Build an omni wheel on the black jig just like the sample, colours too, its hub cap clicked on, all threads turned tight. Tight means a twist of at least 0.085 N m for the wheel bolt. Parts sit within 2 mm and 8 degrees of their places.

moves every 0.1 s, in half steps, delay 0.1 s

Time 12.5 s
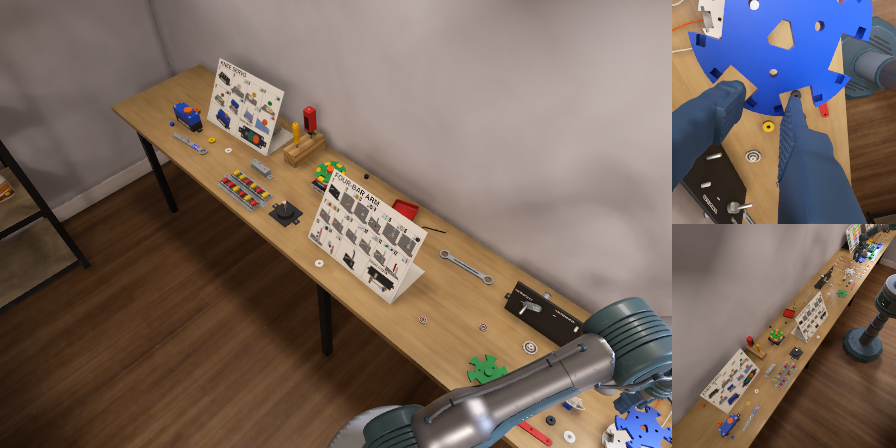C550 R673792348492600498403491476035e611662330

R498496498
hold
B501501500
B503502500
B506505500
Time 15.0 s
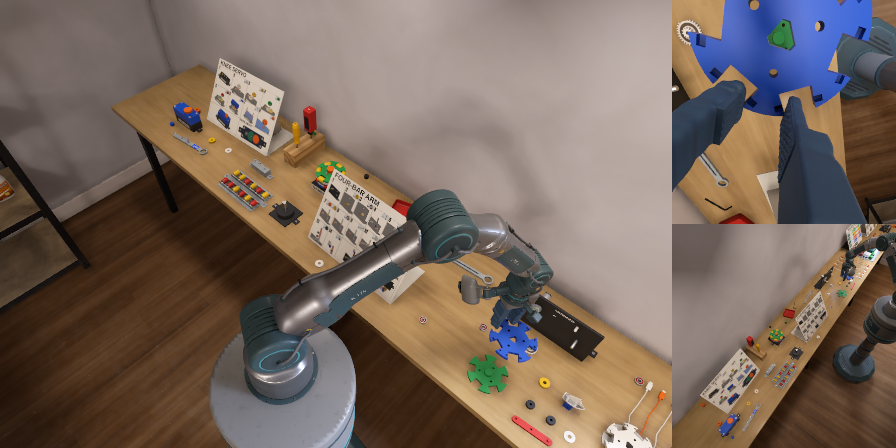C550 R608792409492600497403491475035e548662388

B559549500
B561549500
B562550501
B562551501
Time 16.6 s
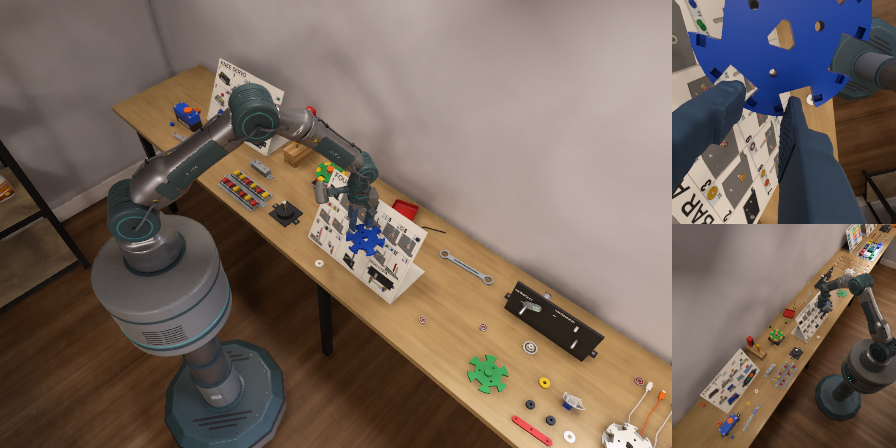C550 R512792497492600497404491475035e453662475

B555545500
B554543500
B552542500
B549540501
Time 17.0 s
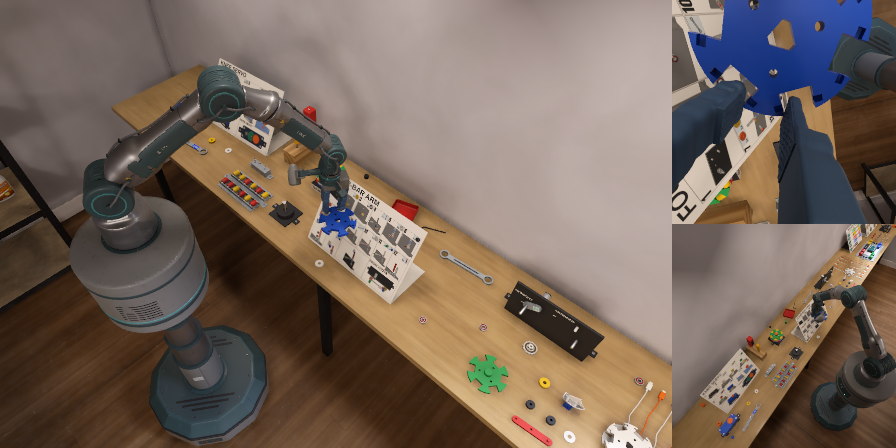C550 R491792516492600497404491475035e431662495

B547539501
B545537501
B543535500
B540532500
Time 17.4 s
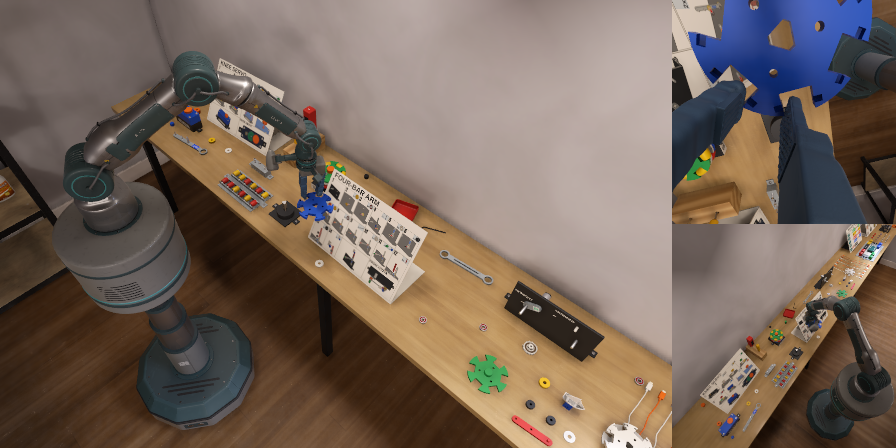C550 R472792533492600497404491474035e412662512

B538530500
B535528500
B532526500
B528524501
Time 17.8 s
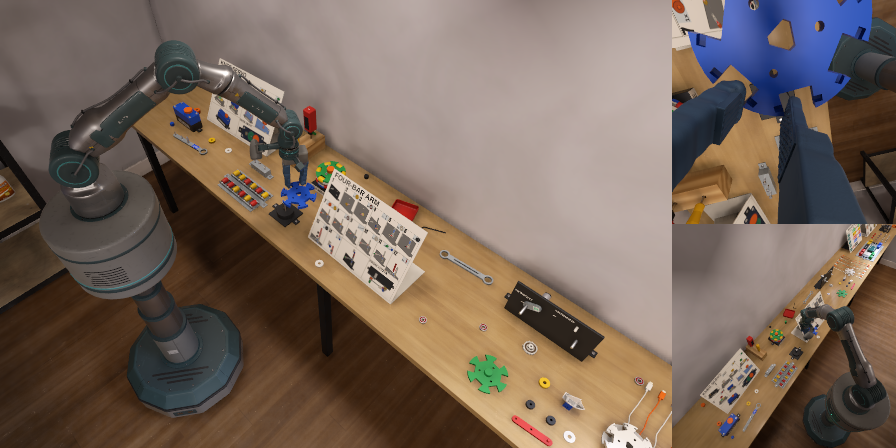C550 R458792546492600497404491474035e398663525

B525521501
B522518500
B520516500
B516513500
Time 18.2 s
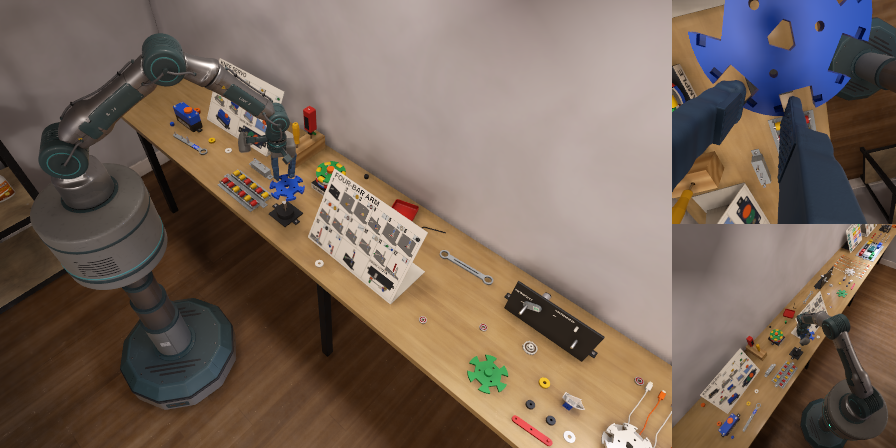C550 R448792554492600497404492474035e387662535

B513511500
B509508500
B506505500
hold
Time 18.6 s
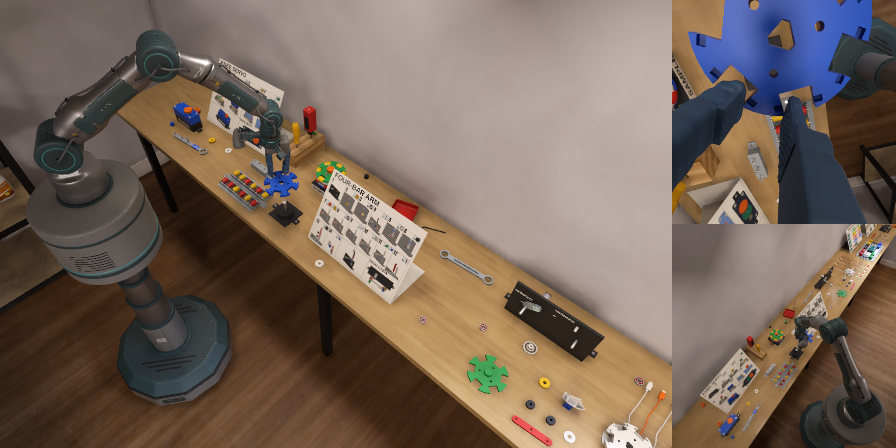C550 R443792559492600497404491474035e382663539

hold
hold
hold
hold
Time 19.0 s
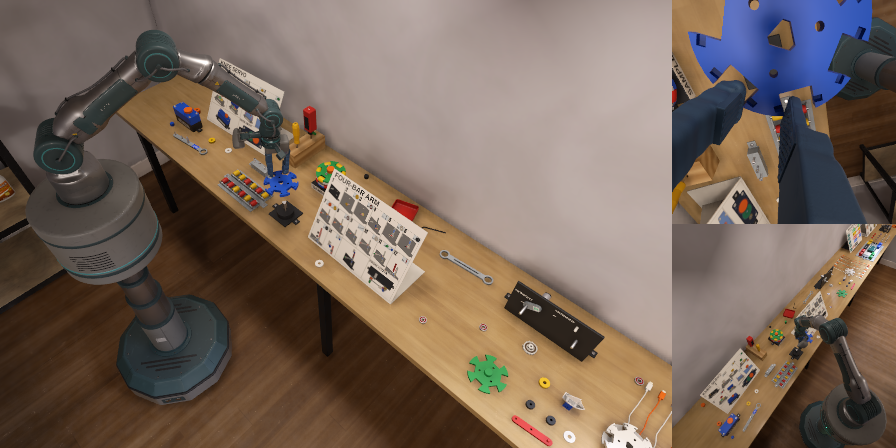C550 R443792559492600497404491474035e381663540

hold
hold
R521508505
R547520513
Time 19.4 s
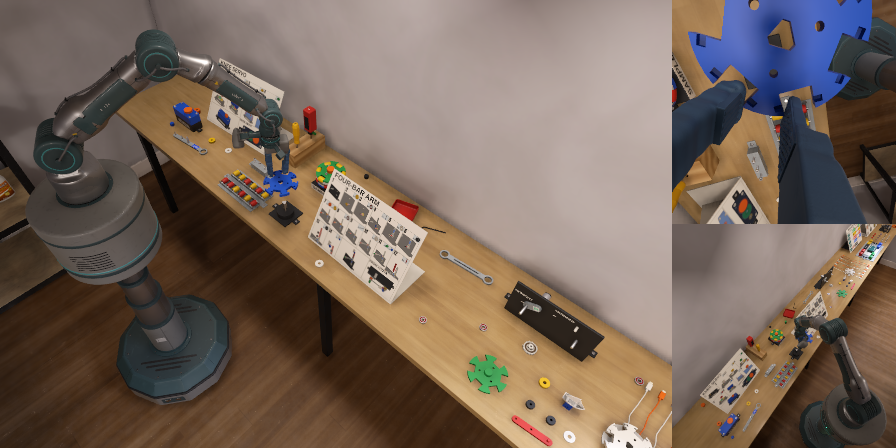C550 R443792559492600497404491474035e381662540

R570532521500502500500
R583536525
R585538525
R583538525
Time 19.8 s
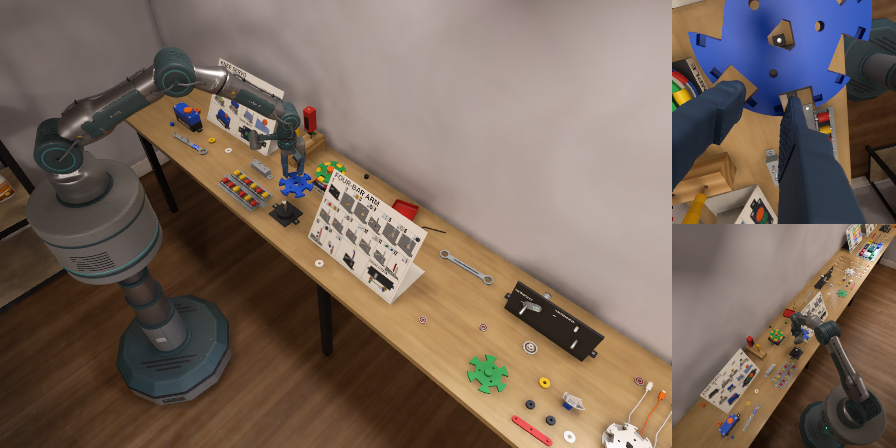C550 R458799564491600497404490475035e388676542

R572532521
R559526517501502496500
R542516511
R528510508
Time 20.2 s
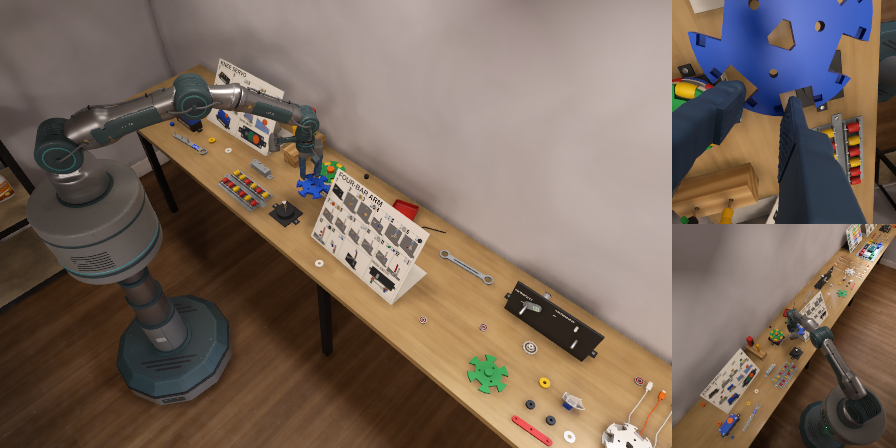C550 R472806568492600497403491476035e395698544

R514504502
R504500499
hold
hold
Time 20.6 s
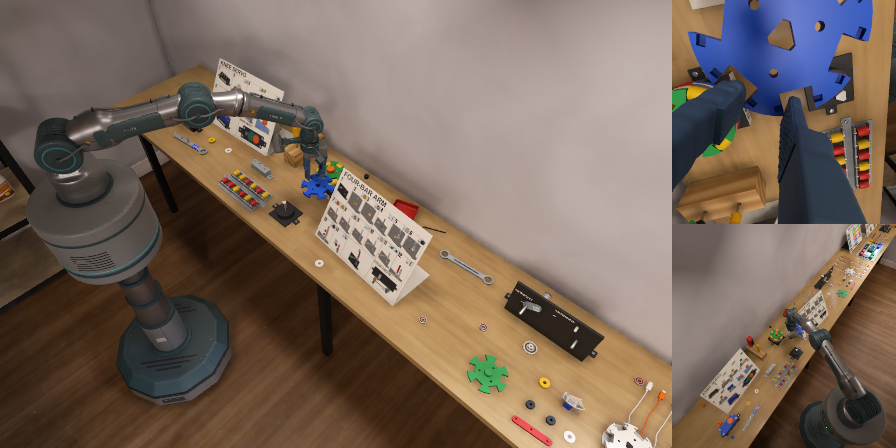C550 R475807569492600498403492476035e396705545

hold
hold
R495496497
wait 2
R495496497
hold
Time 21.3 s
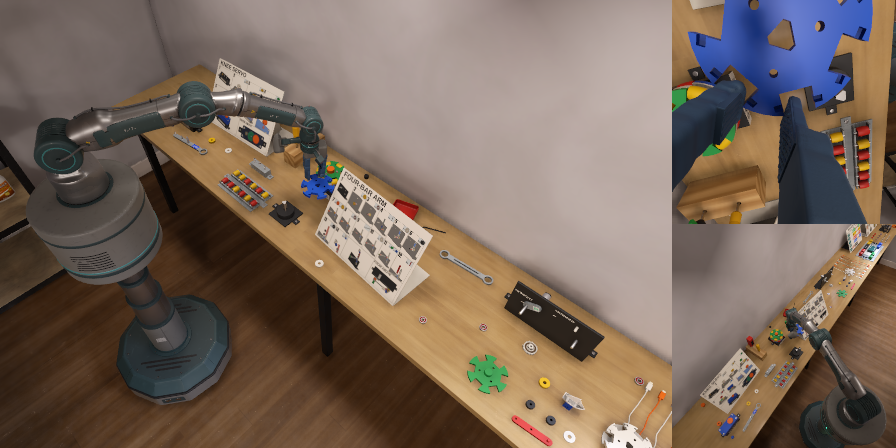C550 R475807569492600498403492476035e396705545

R491498497
R468512503
R439526510
R413538514
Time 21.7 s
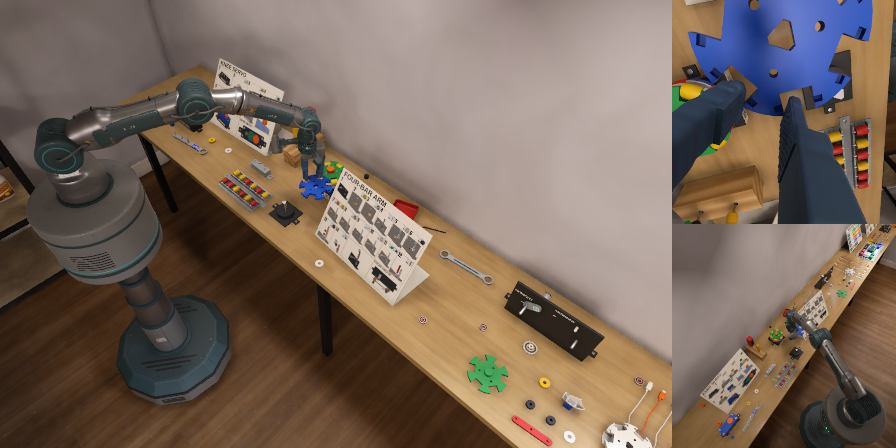C550 R472809570492600498403492476035e395702545

R399542516
R393546515500500502500
R397548517
R413550512
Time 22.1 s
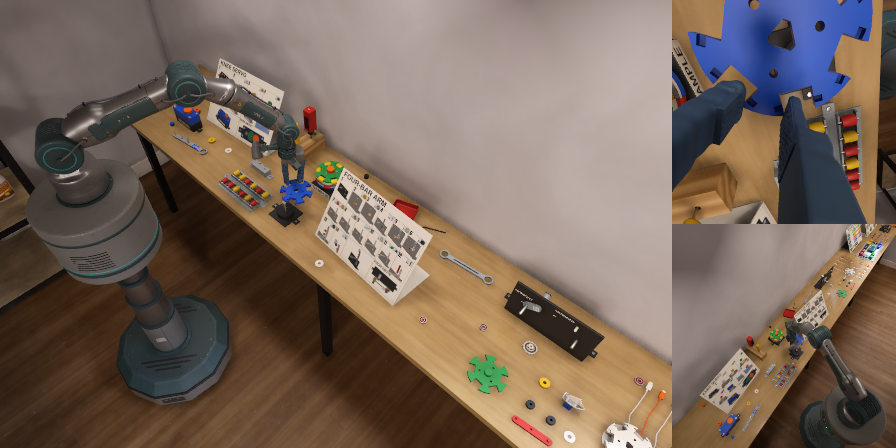C550 R452818573493600498403492476035e391690549

R433548511
R460542504
R484534501
R497518496
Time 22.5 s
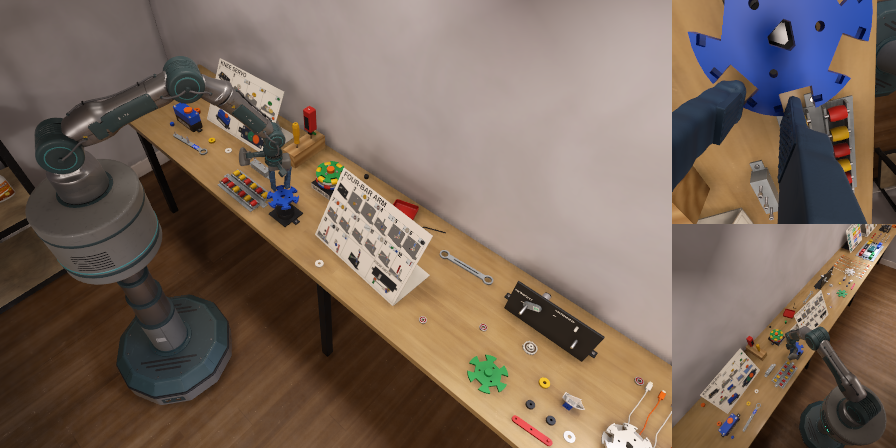C550 R440828575492600498403492476035e389689553

hold
hold
hold
R500504498
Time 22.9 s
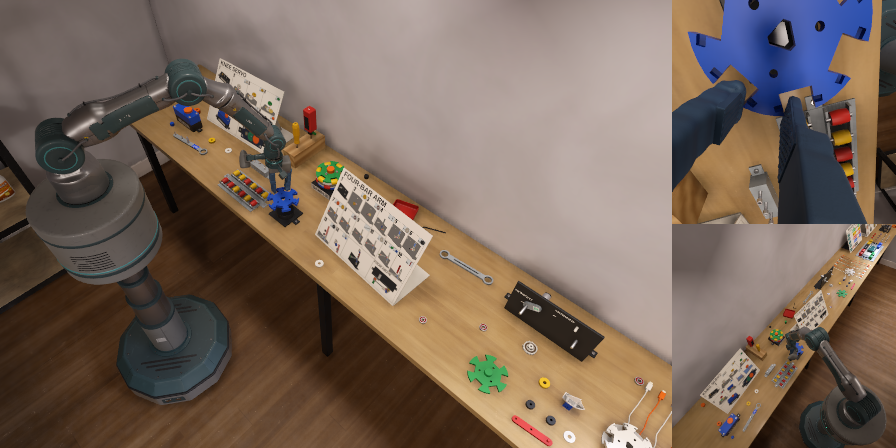C550 R440830575492600498403492476035e390691553

R500512498
R500516498
R502512498
R500512498
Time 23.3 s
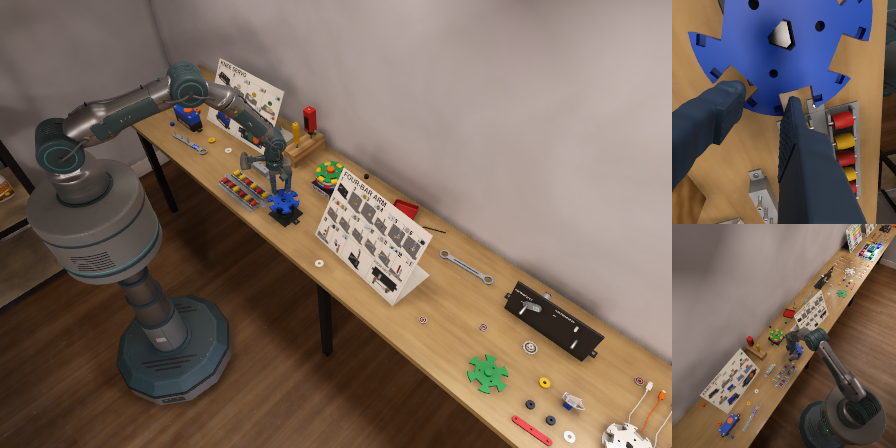C550 R441833575492600498403492476035e391694553

R498510498
R498506498
hold
hold
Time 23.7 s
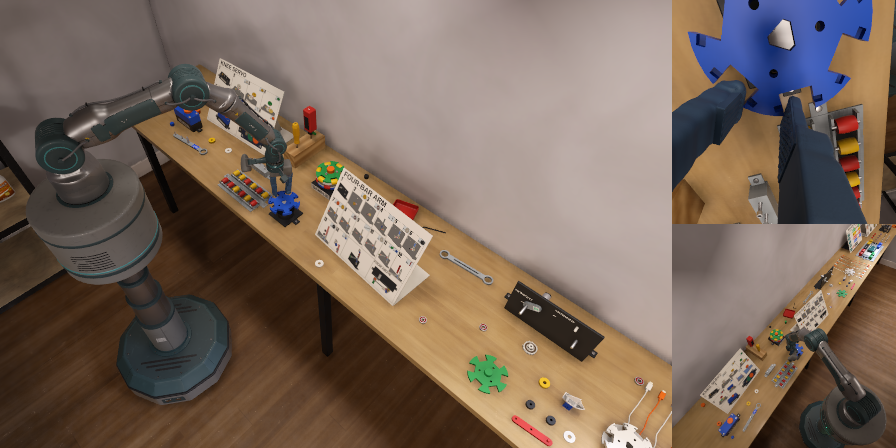C550 R441835575492600498403492476035e391696554

hold
R498512498
R498528498
R498534498
R498528498
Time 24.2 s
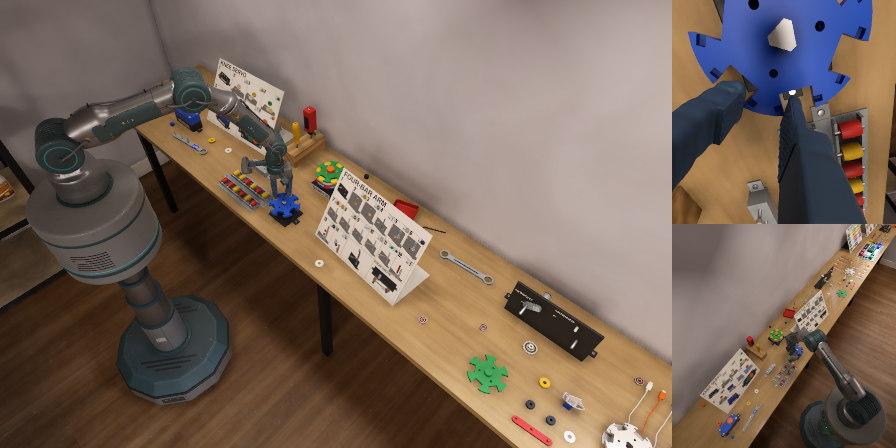C550 R441839575492600498403492476035e391699554

R497518496
R497514496
hold
hold
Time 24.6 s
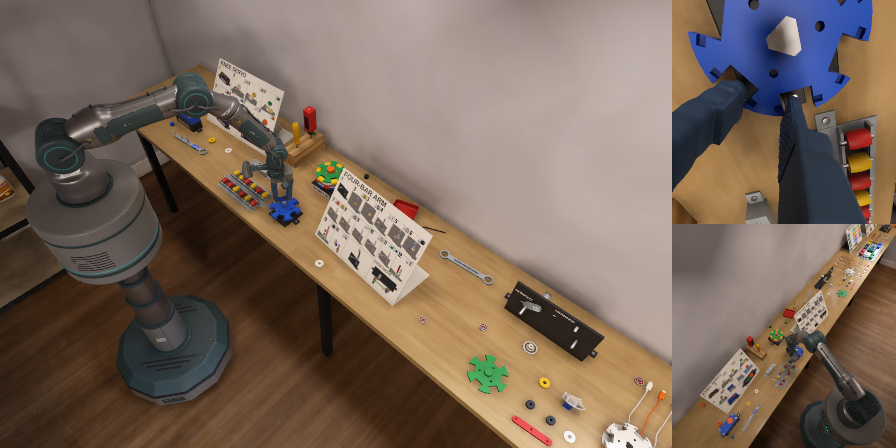C550 R441844575492600498403492476035e392703554

R498498498
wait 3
R498498498502500500510
R498498498502500500503
R498484498
R498462498500500500500
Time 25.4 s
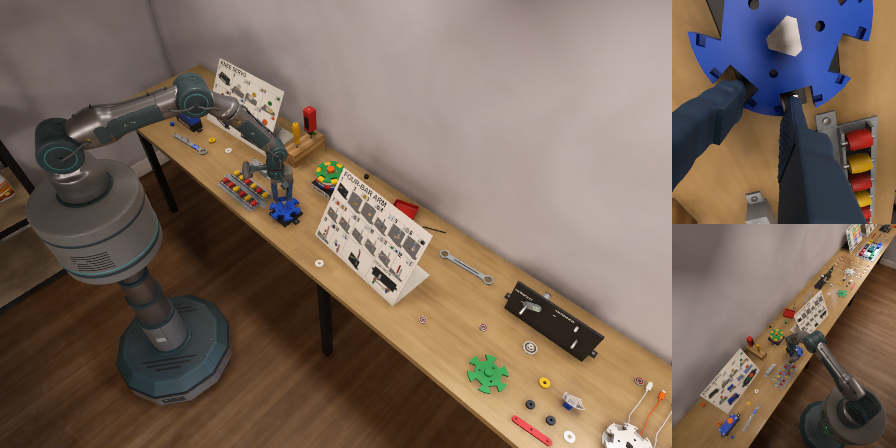C550 R441844575492600498403492476036e392703554

R473448496498486502500
R426458492497462507500
R389474488495444509493
R380484487495438509500
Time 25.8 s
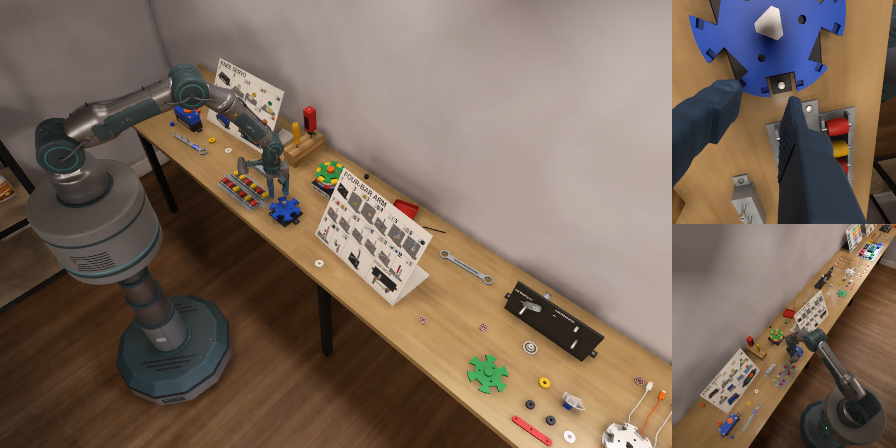C550 R435836575491599496407490465038e390694555

R397498488495444509500
R421518490495458507500
R452532494497474505500
R477534496
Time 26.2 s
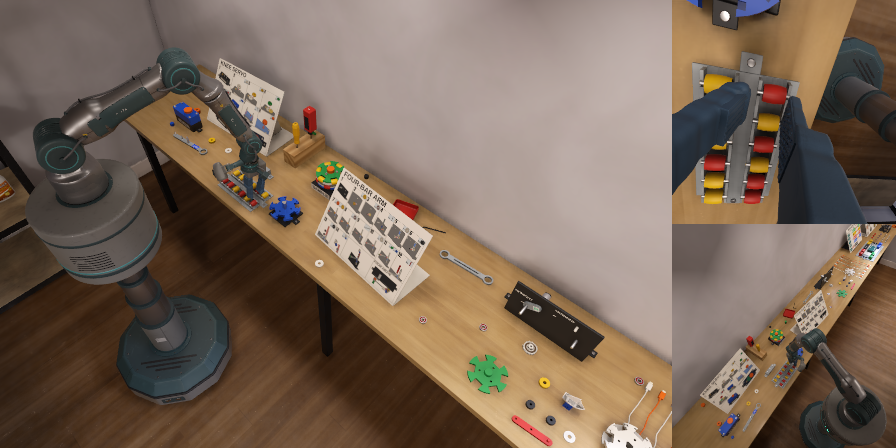C550 R414836573489599489427484433031e385686560

R493524497498498502500
hold
R498500498
hold
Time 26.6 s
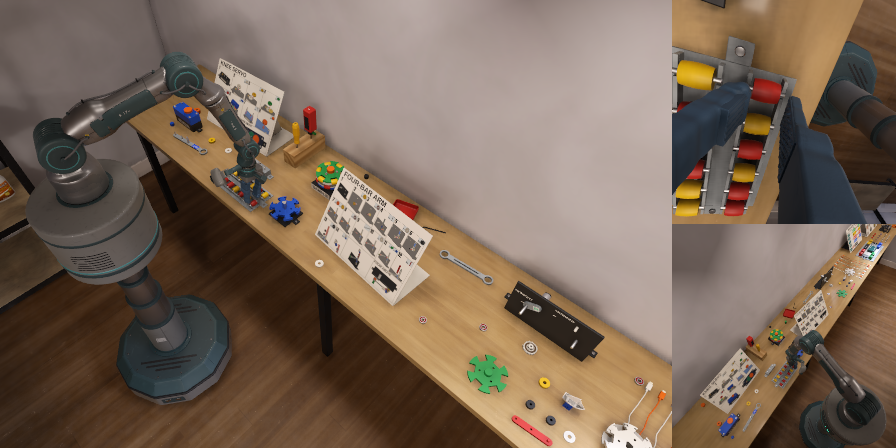C550 R411842572487598487431482430031e385691562

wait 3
R500498498
hold
R500498498
hold
hold
R502508498
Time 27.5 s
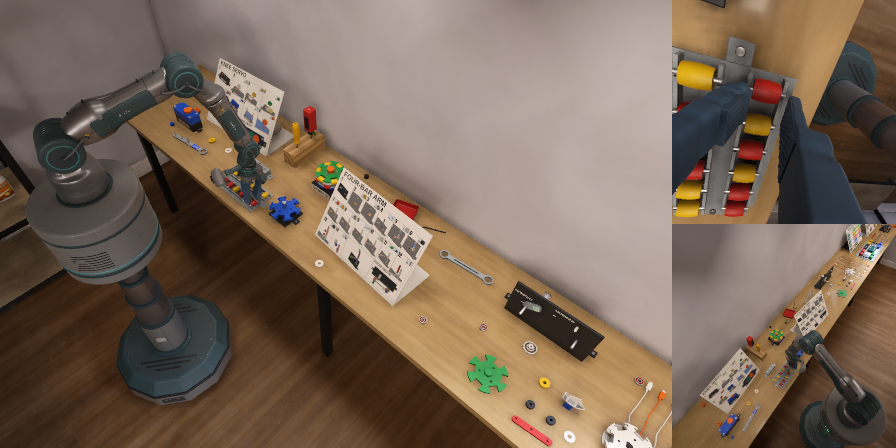C550 R411842573487598487431482430031e386691562

R504520497502502500500
R504524497
R502516498
R498508498
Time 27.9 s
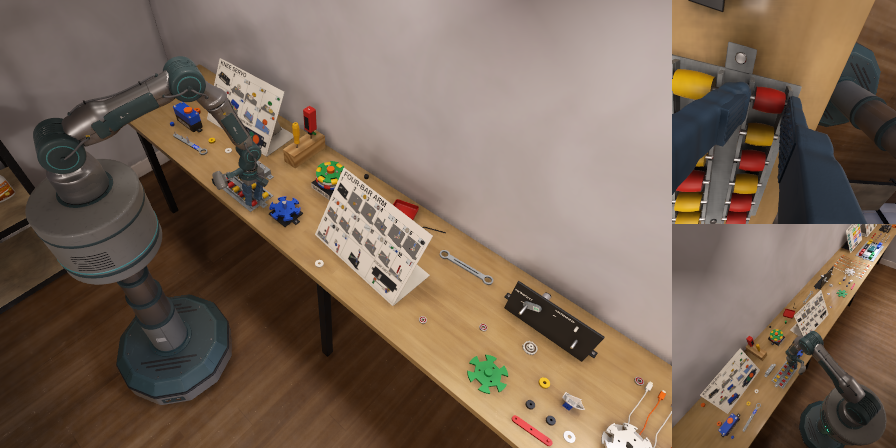C550 R412846572487598488430483431031e387694562

hold
hold
hold
R498498498500500500469
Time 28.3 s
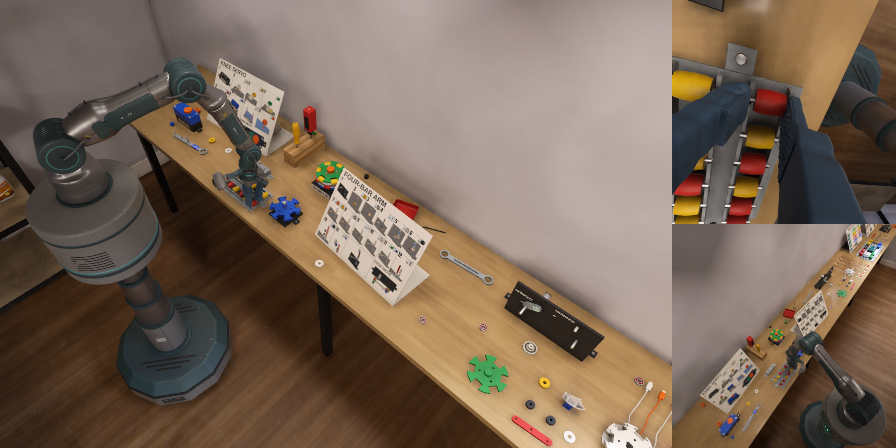C550 R412846572487598488430483431031e387695562

hold
hold
hold
hold
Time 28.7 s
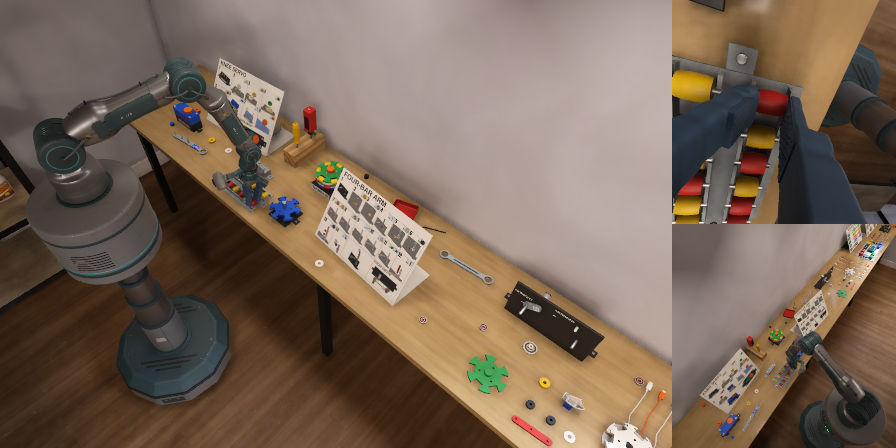C550 R412846573488599488430483431024e387695562

hold
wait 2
R497474496
R504450497
R536436494
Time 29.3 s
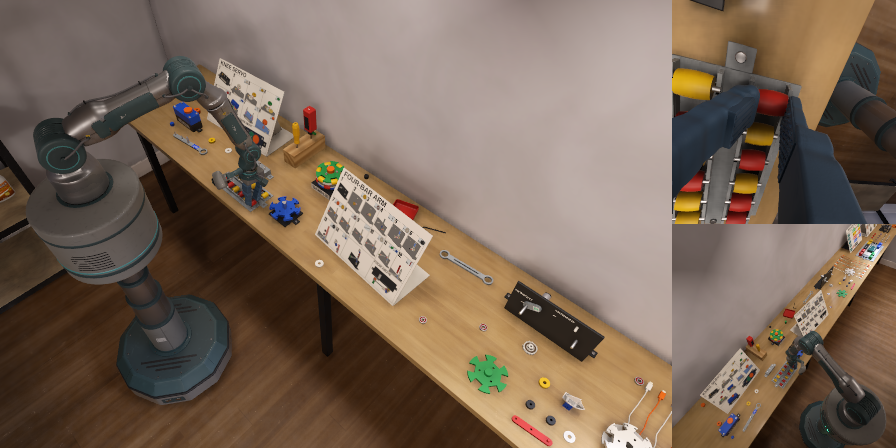C550 R412844572488599488430483431023e387694562

R569440489
R595448487500500500500
R597458486
R577482490
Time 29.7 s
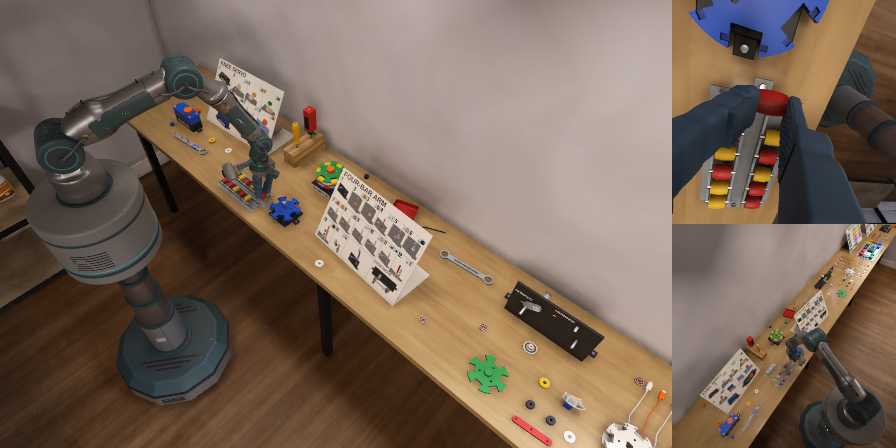C550 R427833571487598488430483431023e387689557

R554506493500498498500
R528524496
R510526496
R499516496
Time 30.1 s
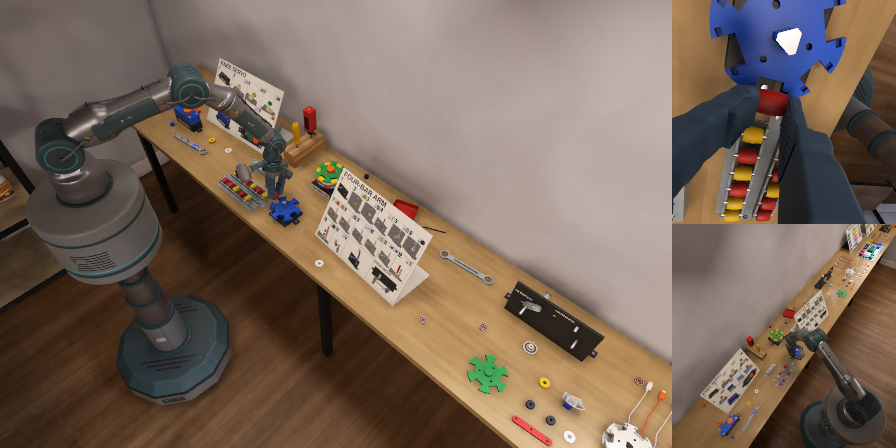C550 R437834570487598488431482430023e390695554

hold
R498498498
hold
hold
hold
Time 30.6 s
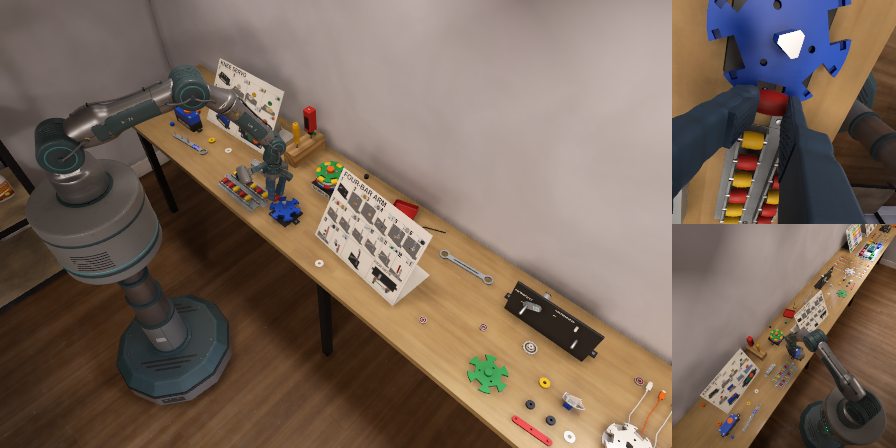C550 R437836570488599488431483430023e391697554

R498502498
R498506498500502500500
R498510498
R500512498
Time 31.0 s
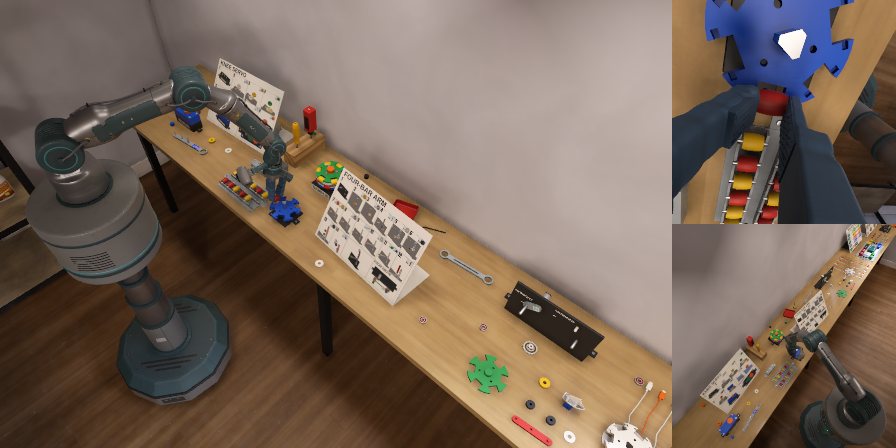C550 R437837570487598488430483431023e391698555

R497514496
R497512496
R497506496
hold
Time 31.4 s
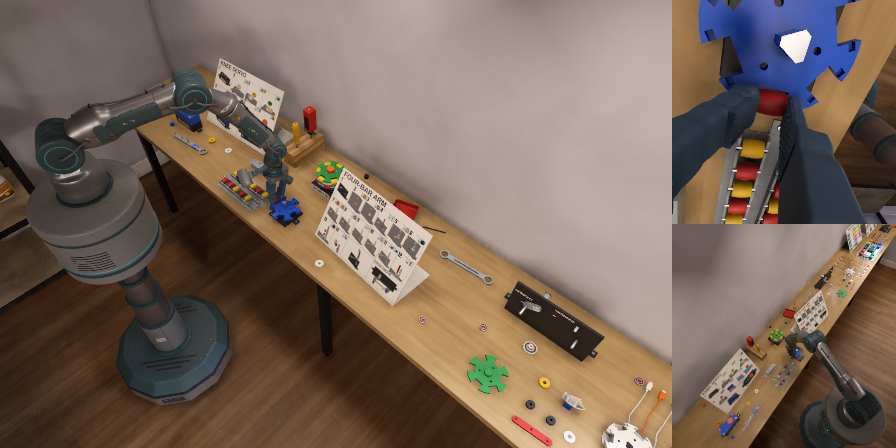C550 R437840570487598488430483431023e392701555

hold
hold
R498498498500500500510
R498498498500500500504
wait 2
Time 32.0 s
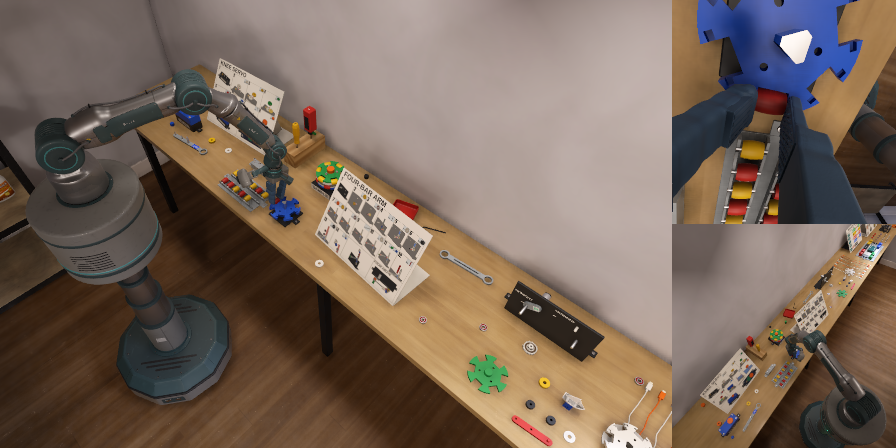C550 R437841570487598488430482431028e392701555

R498484498
R498462498
R482452515500500500503
R451464546
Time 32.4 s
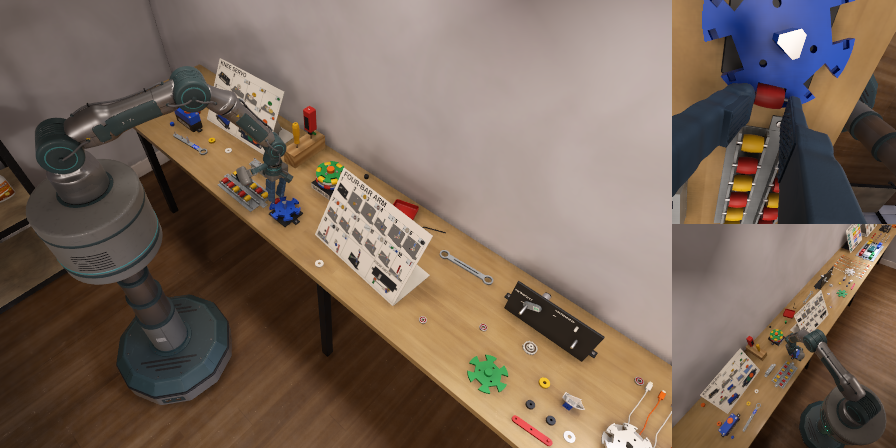C550 R437836570488598488430483431027e391698555

R424486569500498500500
R419498576
R431510564
R450526544
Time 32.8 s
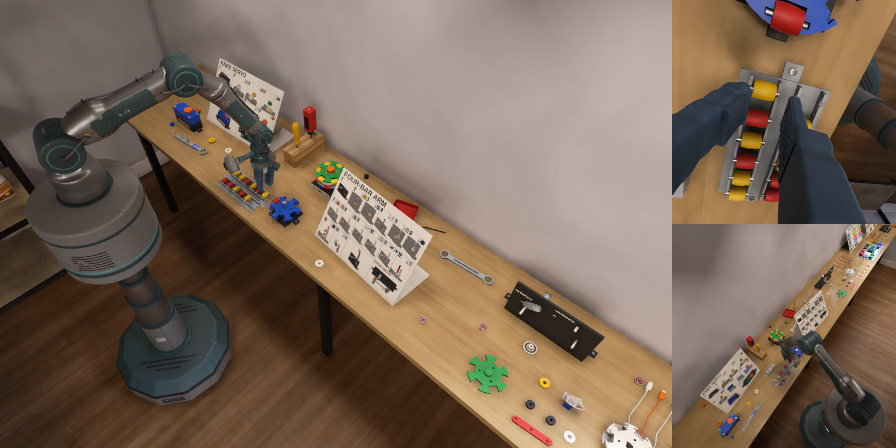C550 R423834584488599487431483430030e385691563

R469538523
R487536510
R496522501
R500508498
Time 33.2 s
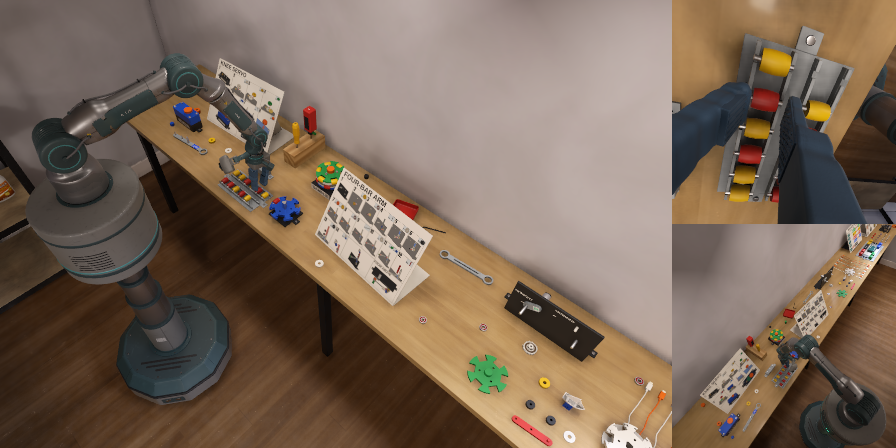C550 R418841589488598487431482430030e383696569

hold
hold
R496508499
R496520499500502500500
R496524499
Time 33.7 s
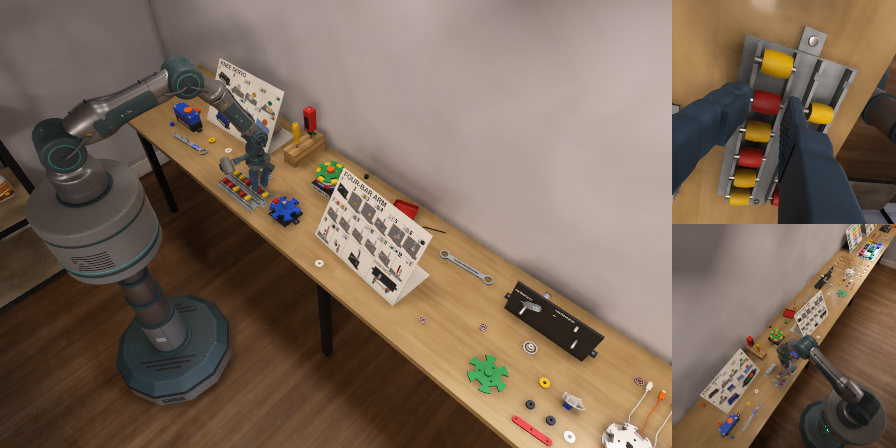C550 R418842589488598488431483430030e383698569

R500516500
R500506498
hold
hold
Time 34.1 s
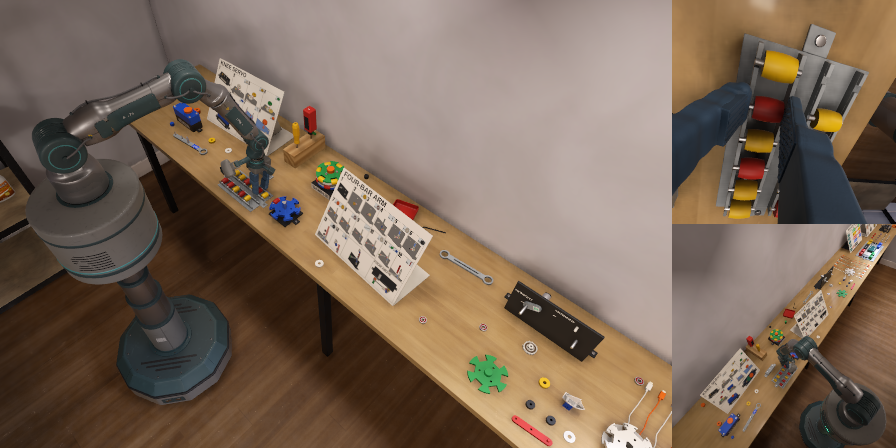C550 R417846589488598488430482431030e384701570

hold
R498498498500500500490
R498498498500500500490
R498498498500500500490
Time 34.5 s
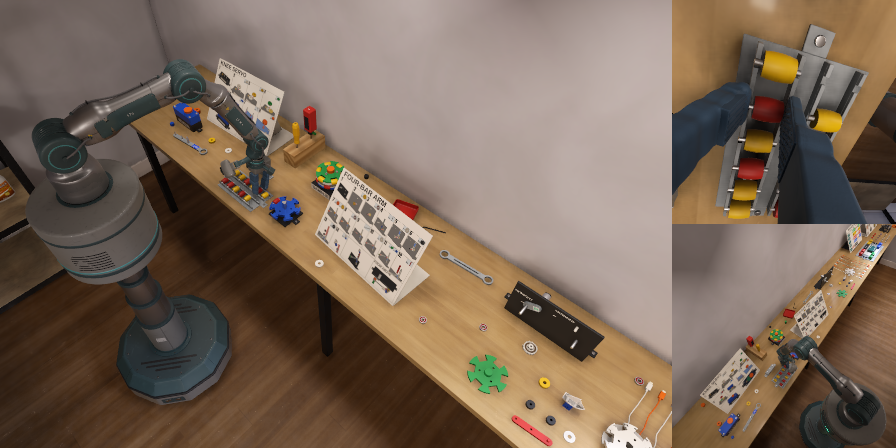C550 R417846589488598488430483431030e384701570

hold
R497500496500500500490
R497498496500500500490
R497498496500500500490
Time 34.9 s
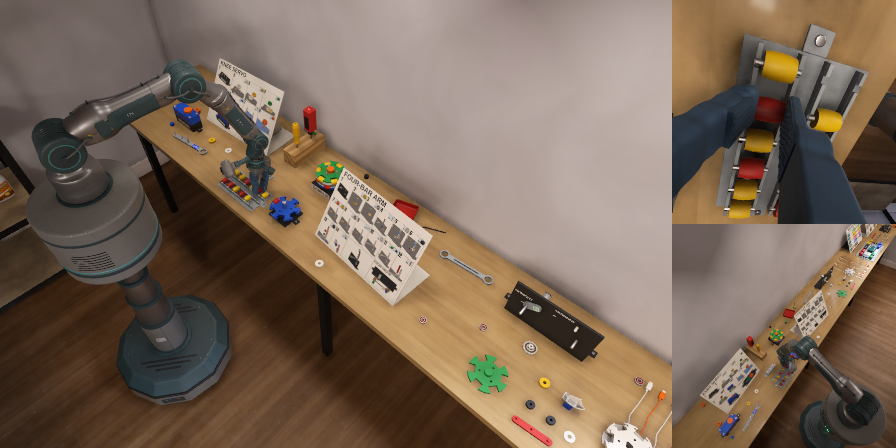C550 R417846589488598488430483431024e384701570

hold
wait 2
R498476498
R501452494500504500500
R516438471500520500500
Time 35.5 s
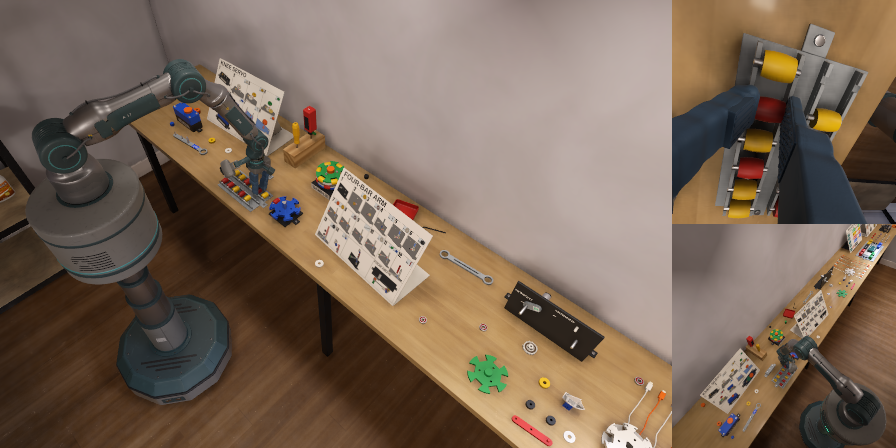C550 R417845589487598488430482431023e383700569

R532440444500540500500
R545448426502554500500
R548454419500558500500
R548458419500560500500
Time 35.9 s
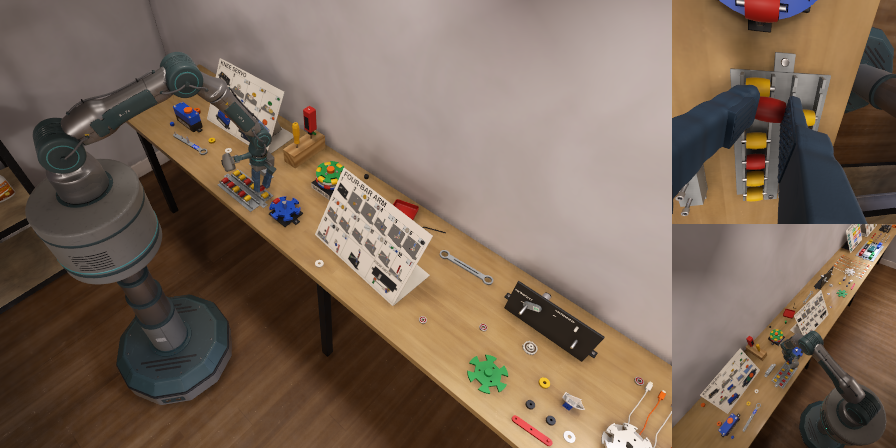C550 R423834580486599491416483449023e386690561

R548458421500560500500
R547460417500560500500
R549466417500560500500
R548488421500560500500
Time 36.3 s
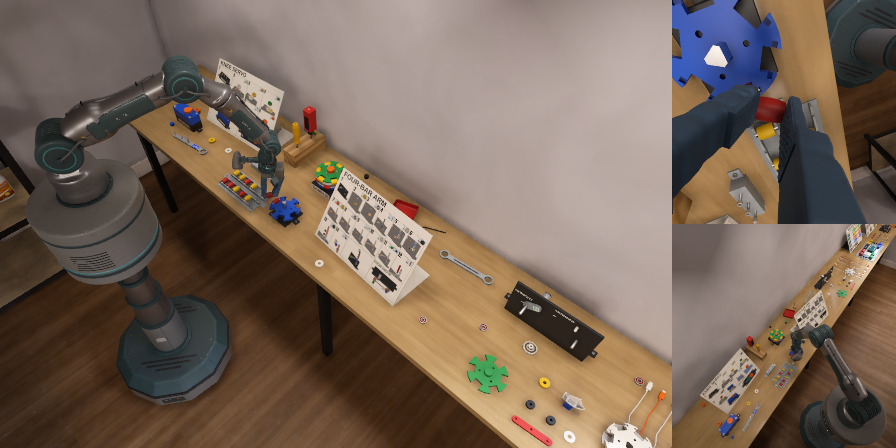C550 R433826564483599498402483489023e391685546

R541516429500552500500
R527542453500534500500
R511554478500516498500
R499548496
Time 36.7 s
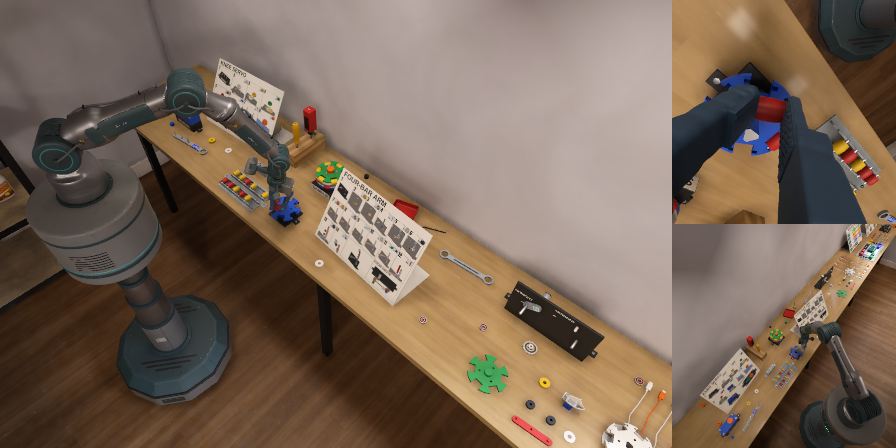C550 R442828550482598505405482524023e395690535

R498532498
R500514498
R498504498
hold
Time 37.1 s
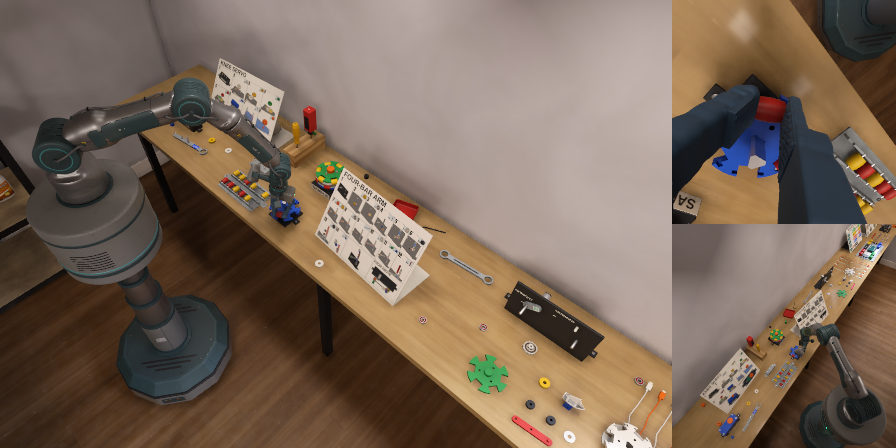C550 R442836550483599505405483526023e397696535

hold
hold
hold
R498496500
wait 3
R498502500
R498508500
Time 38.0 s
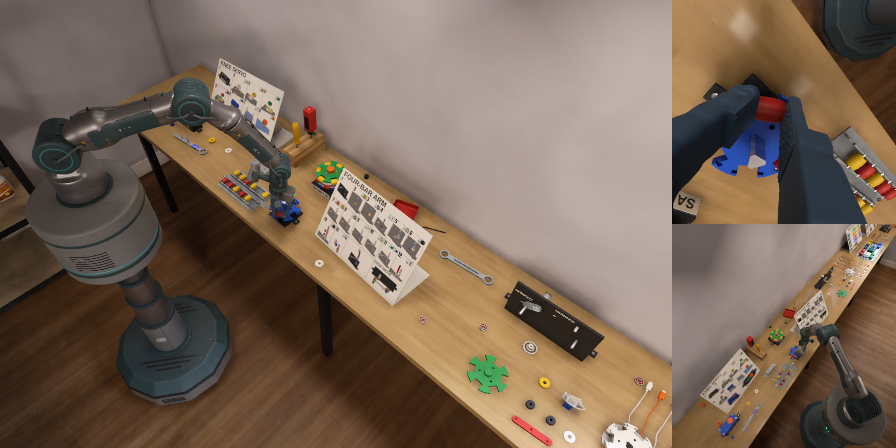C550 R442836550484599505405483526023e397696535

R498514500
R498514498
R498514498
R496512499
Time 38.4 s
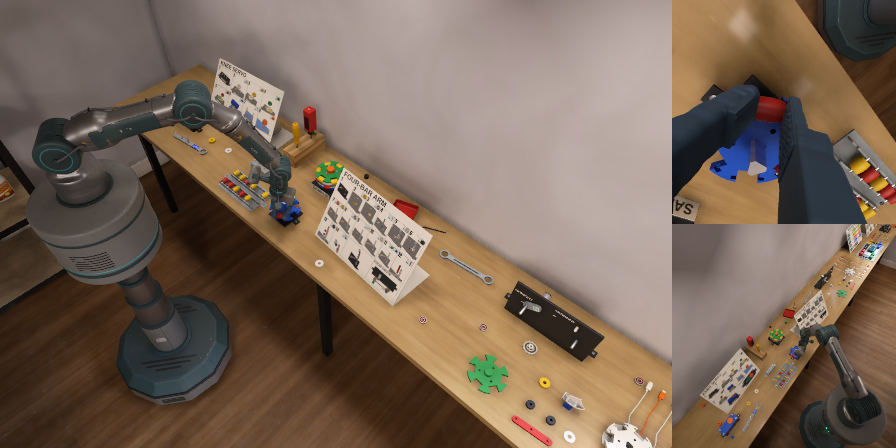C550 R442839550483599505405483526023e397698535

hold
R498502500
hold
R498498498
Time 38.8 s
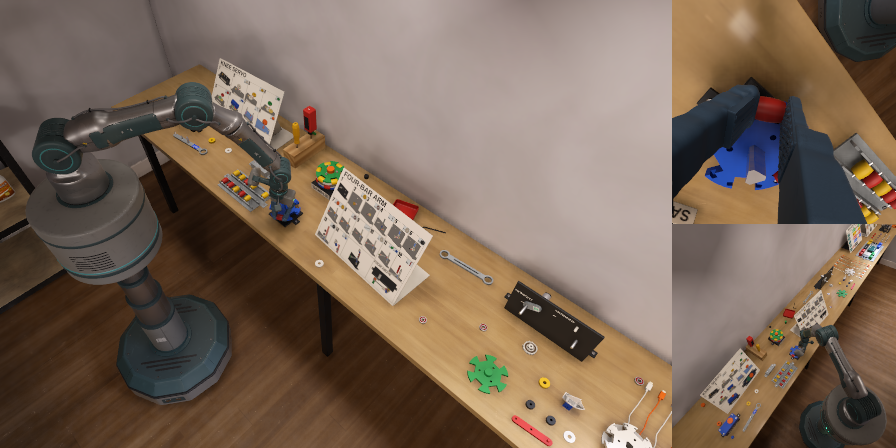C550 R442841550484599505405483526023e397700536

hold
R498496498500500502510
R498498498500500502504
hold
hold
